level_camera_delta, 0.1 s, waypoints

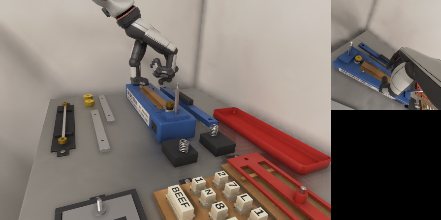R -29 175 622, -1 100 -1, 92 2 38, 16, tips 24 40 154, 24 94 157, 9 61 105, -14 57 94, -30 55 85. Base. Camera 266, 2 38 93, 100 -5 0

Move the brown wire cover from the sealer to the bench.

R504501502501500499501t501500500i500499500m500501500r500500500l500500500 B500500500
